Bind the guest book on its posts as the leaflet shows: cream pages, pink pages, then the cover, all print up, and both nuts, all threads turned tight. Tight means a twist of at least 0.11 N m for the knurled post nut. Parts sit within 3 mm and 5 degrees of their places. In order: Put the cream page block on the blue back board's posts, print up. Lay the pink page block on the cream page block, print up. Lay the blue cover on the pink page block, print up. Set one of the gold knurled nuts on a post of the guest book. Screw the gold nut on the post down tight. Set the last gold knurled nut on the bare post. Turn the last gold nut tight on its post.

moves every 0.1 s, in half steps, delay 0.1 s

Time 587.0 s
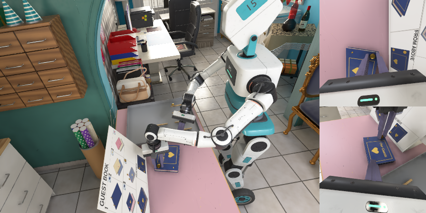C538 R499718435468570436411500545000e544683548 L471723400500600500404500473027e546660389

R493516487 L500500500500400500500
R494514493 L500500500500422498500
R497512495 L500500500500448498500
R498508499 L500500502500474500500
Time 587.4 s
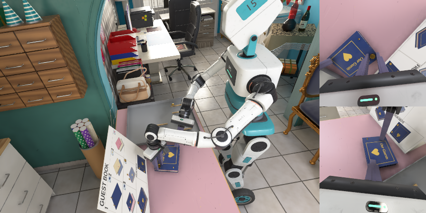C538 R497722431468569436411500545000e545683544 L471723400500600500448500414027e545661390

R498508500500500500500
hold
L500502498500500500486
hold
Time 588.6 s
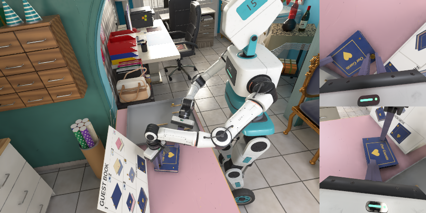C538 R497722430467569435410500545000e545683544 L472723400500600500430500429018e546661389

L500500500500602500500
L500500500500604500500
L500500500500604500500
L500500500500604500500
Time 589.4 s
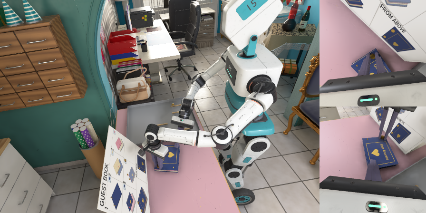C538 R497722430467569435410500545000e545683544 L471723400499600500422500562018e546658388

L500500500500604500500
L500500500500604500500
L500500500500604500500
L500500500500606500500
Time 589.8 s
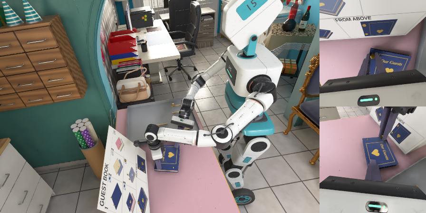C538 R497722430467569435410500545000e545683544 L471723400500600500488500599018e546657387

L500500500500606500500
L500498500500604500500
L500498500500604500500
L500498500500604500500
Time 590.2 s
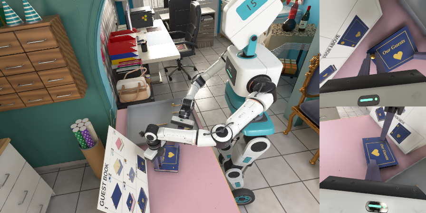C538 R497722430467569435410500545000e545683544 L472723400500600500562500578018e546655387

L500498500500604500500
L500498500500604500500
L500498500500604500500
L500498500500606500500
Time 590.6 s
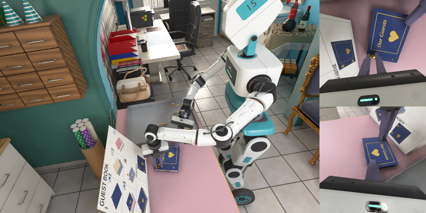C538 R497722430467569435410500545000e545683544 L472723400500600500599500511018e545654386

L500498500500606500500
L498498500500604500500
L498498500500604500500
L498498500500604500500
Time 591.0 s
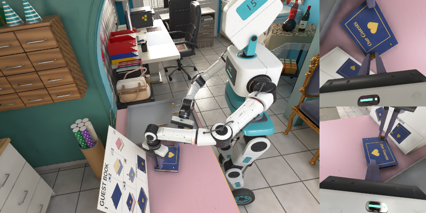C538 R497722430467569435410500545000e545683544 L472723400500600500578500438018e545653386

L500498498500604500500
L500498498500602500500
L500498498500592500500
L500498500500556500500
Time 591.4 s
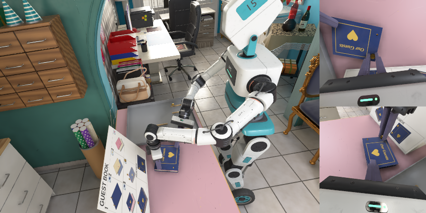C538 R497722430467569435410500545000e545683544 L472723400500600500505500400018e545652386

L500498500500520500510
L500498500500504500509
hold
hold
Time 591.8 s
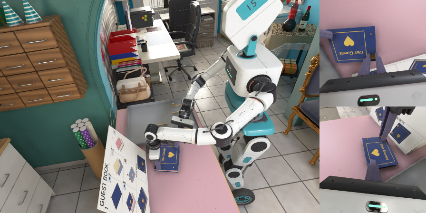C538 R497722430467569435410500545000e545683544 L472723400500600500496500400018e545652386

L500500500
hold
hold
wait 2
L500502500500460500500
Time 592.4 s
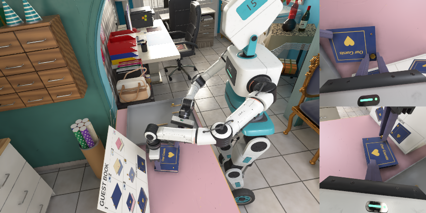C538 R497722430467569435410500545000e545683544 L472723400500600500496500400027e545652386

L500502500500418500500
L500500500500398500500
L498500500500394500500
L498500500500392500500
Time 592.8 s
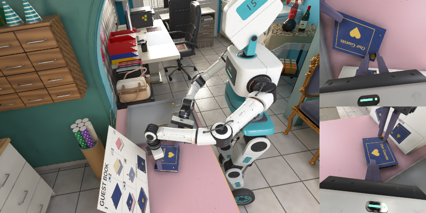C538 R497722430467569435410500545000e545683544 L472723400500600500544500410027e545652386

L500500500500392500500
L500500498500390500500
L500500498500390500500
L500502500500392500500
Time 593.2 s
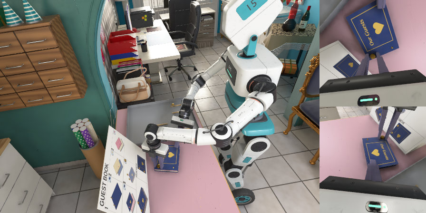C538 R497722430467569435410500545000e545683544 L472723400500600500596500471027e545653387

L500502500500392500500e502512501
L500500500500390500500
L500500500500390500500
L498502500500392500500
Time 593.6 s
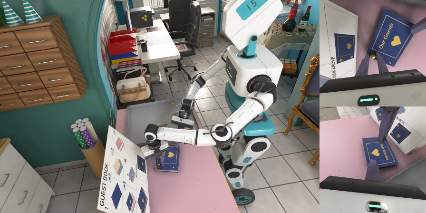C538 R497722430467569435410500545000e545683544 L472723400500600500581499559027e545655387

L498502500500392500500
L500500498500392500500
L500500500498392500500
L500500500498390500500
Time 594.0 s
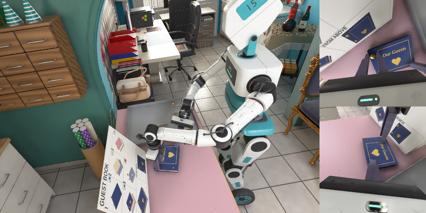C538 R497722430467569435410500545000e545683544 L472723400500600501523499597027e545656387

L500500500500390500500
L500502498500392500500
L498502500500392500500
L498500500500392500500
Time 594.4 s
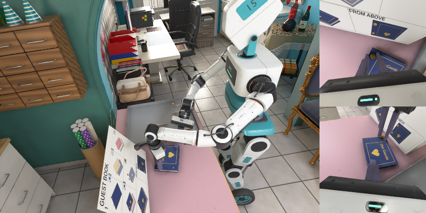C538 R497722430467569435410500545000e545683544 L472723400500600500436500577027e546657388

L500500500500392500500
L500502500500390500500
L500502500500390500500
L500500500500392500500
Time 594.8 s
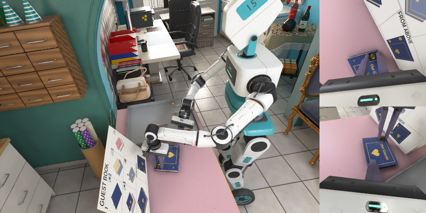C538 R497722430467569435410500545000e545683544 L471723400500600500400500506027e546659388

L500500500500392500500e500514508
L500500500500392500500
L500502500500396498500
L500502500500418498500
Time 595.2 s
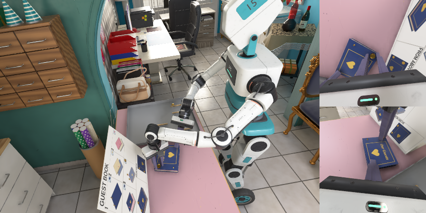C538 R497722430467569435410500545000e545683544 L472723400499600500421499439027e546661389

L500502500500446500500
L500500498500474500500
hold
hold
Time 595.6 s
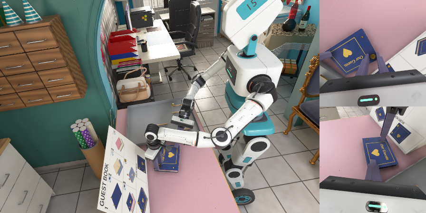C538 R497722430467569435410500545000e545683544 L472723400500600500455500411027e546662390

L500502500500500500485
hold
hold
hold
hold
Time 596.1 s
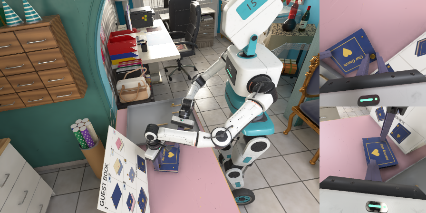C538 R497722430467569435410500545000e545683544 L472723400500600500455500411020e546662390

hold
L500500500500508500492
L500500500500542500500
L500500500500578500500
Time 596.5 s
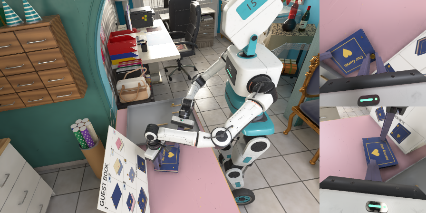C538 R497722430467569435410500545000e545683544 L472723400500600500449500414019e546662390

L500500500500596500500
L498500500500602500500
L500500500500604500500
L500500500500604500500
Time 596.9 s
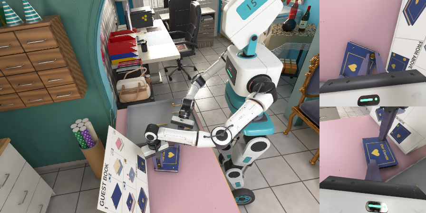C538 R497722430467569435410500545000e545683544 L472723400500600500402500478019e546660389

L500500500500604500500
L500500500500604500500
L500500500500606500500
L500500500500606500500
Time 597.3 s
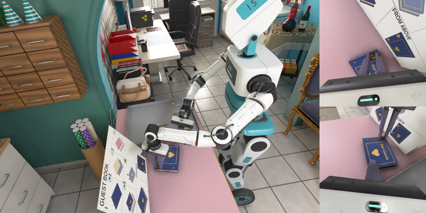C538 R497722430467569435410500545000e545683544 L472723400500600500411500545019e546658388

L500500500500604500500
L500500500500604500500
L500500500500604500500
L500500500500604500500
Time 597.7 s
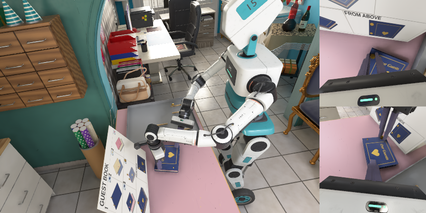C538 R497722430467569435410500545000e545683544 L471723400499600500469500595019e546657387

L500500500500604500500
L500500500500606500500
L500500500500606500500
L500500500500604500500
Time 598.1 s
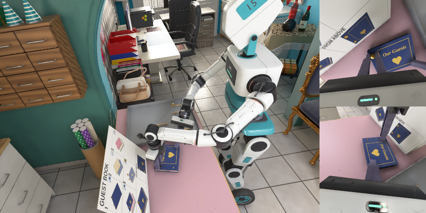C538 R497722430467569435410500545000e545683544 L472723400500600500555500584019e546655387

L500498500500604500500
L500498500500604500500
L500498500500604498500
L500498500500604500500
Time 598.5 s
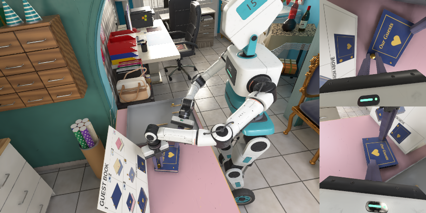C538 R497722430467569435410500545000e545683544 L472723400500600500598500521019e545654387

L500498500500604500500
L498498500500604500500
L498498500500606500500
L498498500500606500500
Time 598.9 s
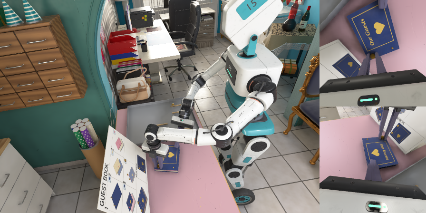C538 R497722430467569435410500545000e545683544 L472723400500600500589500454019e545653386

L500498500500604500500
L500498498500604500500
L500498498500602500500
L500498500500592500500
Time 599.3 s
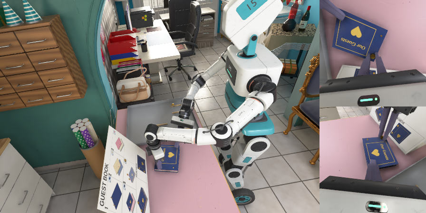C538 R497722430467569435410500545000e545683544 L472723400500600500530500405019e545652386

L500498500500556500500
L500498500500520500510
L500498500500504500508
hold
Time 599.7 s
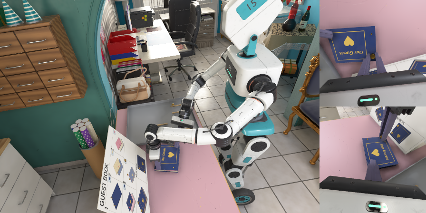C538 R497722430467569435410500545000e545683544 L472723400500600500496500400019e545652386

hold
L500500500
hold
hold
hold
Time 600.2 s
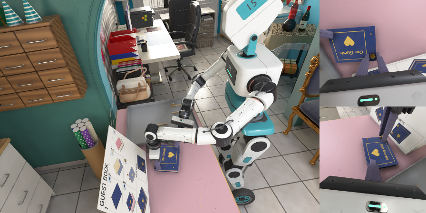C538 R497722430467569435410500545000e545683544 L472723400500600500496500400027e545651386

hold
L500502500500458500500
L500502500500418500500
L500500500500400500500
L498500500500394500500
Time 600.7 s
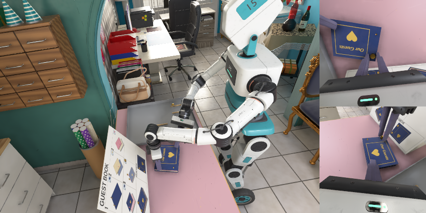C538 R497722430467569435410500545000e545683544 L472723400500600500535500406027e545652386

L498500500500392500500
L500500500500390500500
L500500498500390500500
L500502498500392500500
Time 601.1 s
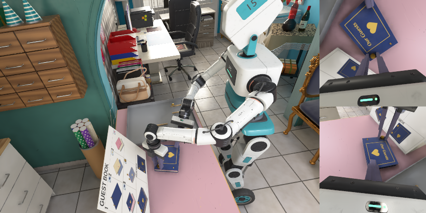C538 R497722430467569435410500545000e545683544 L472723400500600500592500461027e545653387

L500502500500392500500e502512501
L500502500500390500500
L500500500500390500500
L500500500500392500500
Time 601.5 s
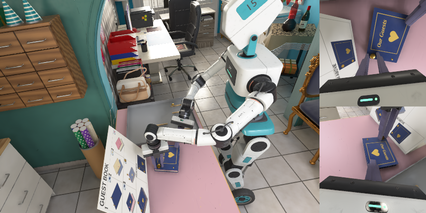C538 R497722430467569435410500545000e545683544 L472723400500600500591500541027e545655387

L500500500500392500500
L498500500500392500500
L498500500500392500500
L500502500498390500500
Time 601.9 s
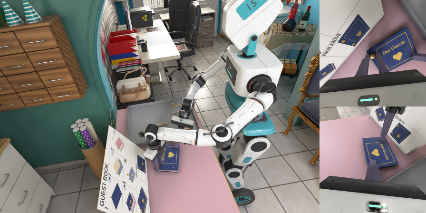C538 R497722430467569435410500545000e545683544 L472723400500600501542499591027e545655387

L500502500498390500500
L500500498500392500500
L500500500500392500500
L498500500500392500500
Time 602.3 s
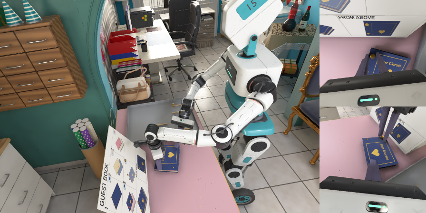C538 R497722430467569435410500545000e545683544 L472723400500600500462500593027e546657387

L498502500500392500500
L500502500500390500500
L500500500500390500500
L500500500500392500500
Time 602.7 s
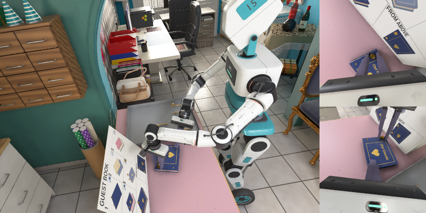C538 R497722430467569435410500545000e545683544 L471723400500600500407500536027e546658388

L500500500500392500500
L500502500500392500500
L500502498500390498500e498514511
L500502498500396498500
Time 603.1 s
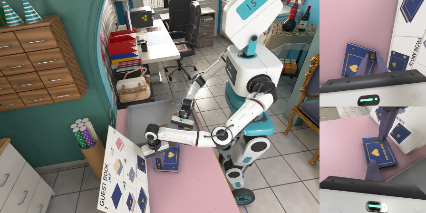C538 R497722430467569435410500545000e545683544 L472723400499600500410499456027e546659388

L500500500500420500500
L500500500500446500500
L500502500500474500500
L498502500500492500500
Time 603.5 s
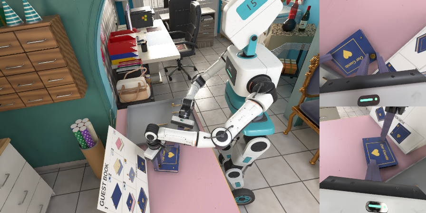C538 R497722430467569435410500545000e545683544 L472723400500600500452500412027e546662390

hold
L500500500500500500485
hold
hold
hold
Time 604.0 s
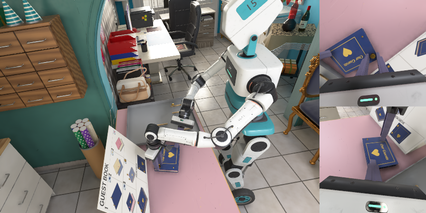C538 R497722430467569435410500545000e545683544 L472723400500600500455500411027e546662390

hold
hold
L500500500500508500500
L500500500500542500500
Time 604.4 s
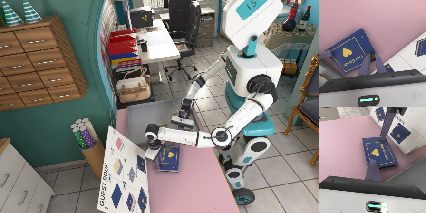C538 R497722430467569435410500545000e545683544 L472723400500600500455500411018e546662390

L500500500500578500500
L500500500500596500500
L500500500500602500500
L500500500500604500500
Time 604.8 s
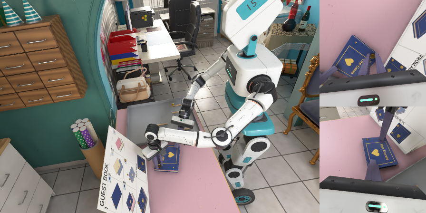C538 R497722430467569435410500545000e545683544 L472723400500600500418500443018e546661389

L500500500500604500500
L500500500500604500500
L500500500500606500500
L498500500500606500500
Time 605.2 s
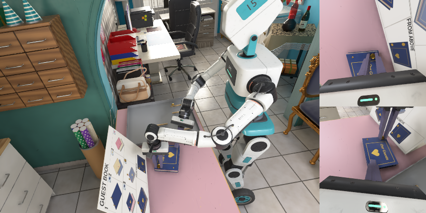C538 R497722430467569435410500545000e545683544 L472723400500600500404500527018e546658388

L498500500500604500500
L498500500500604500500
L500500500500604500500
L500500500500604500500
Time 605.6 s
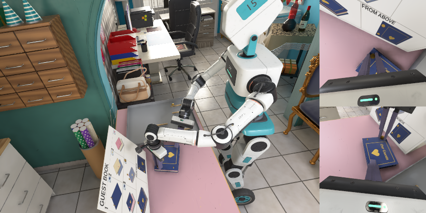C538 R497722430467569435410500545000e545683544 L472723400500600500443500582018e546657387

L498500500500604500500
L498500500500606500500
L500500500500606500500
L500500500500604500500
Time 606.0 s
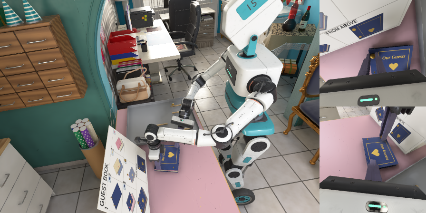C538 R497722430467569435410500545000e545683544 L472723400500600500528500596018e545655387

L500500500500604500500
L500500500500604500500
L500500500500604500500
L500500500500604500500
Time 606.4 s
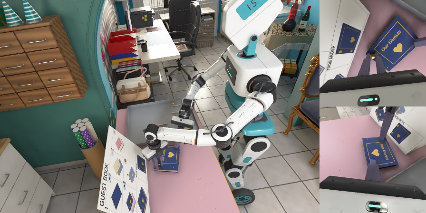C538 R497722430467569435410500545000e545683544 L472723400500600500582500557018e545654387

L500500500500606500500
L500500500500606500500
L500500500500604500500
L500500500500604500500
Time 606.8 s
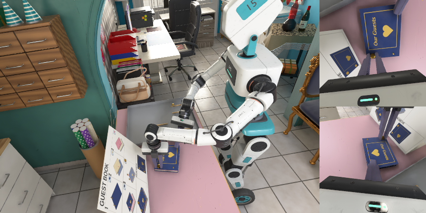C538 R497722430467569435410500545000e545683544 L471723400500600500598500482018e545653386

L500500500500604500500
L500498500500604498500
L500498500500604498500
L500498500500602500500
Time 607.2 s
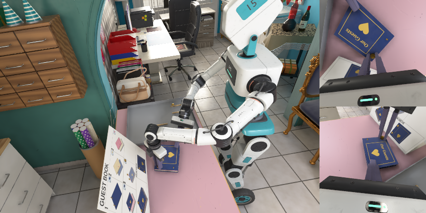C538 R497722430467569435410500545000e545683544 L472723400500600500549500413018e545652386

L500498500500592500500
L500498500500558500500
L500498500500520500510
L500498500500502500509
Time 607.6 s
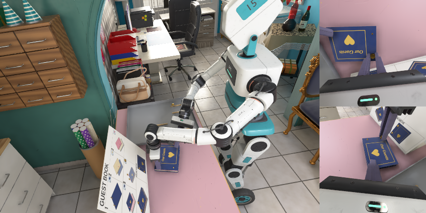C538 R497722430467569435410500545000e545683544 L472723400500600500498500400018e545652386

hold
hold
hold
L500502498
